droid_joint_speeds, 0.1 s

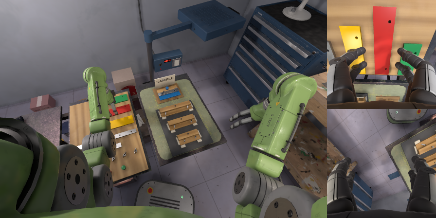R joints 18 -31 96 51 111 158 3, 434 -310 204, 0 0 -100, 0 100 0, 126, tips 18 -74 147, 18 74 147, -18 74 147, -18 -74 147. L joints 24 3 42 60 50 -134 -126, 499 383 65, -1 -1 -100, 87 49 -1, 68, tips 19 42 147, 18 -42 147, -18 -43 146, -18 42 146. Torso joints 748. Base. Camera 101 13 780, 52 9 -85, 17 -99 0

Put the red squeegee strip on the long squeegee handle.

[0.00, 0.00, 0.00, 0.00, 0.00, 0.00, 0.00, 0.00, 0.000, 0.000, 0.000, 0.000, 0.000, 0.000, 0.000, 0.000, 0.000, 0.000, 0.000, 0.000, 0.03, 0.04, -0.04, -0.02, -0.03, 0.04, -0.06, 0.45, 0.000, 0.000, 0.000, 0.000, 0.000, 0.000, 0.000, 0.000, 0.000, 0.000, 0.000, 0.000, 0.000, 0.000, 0.000, 0.00]
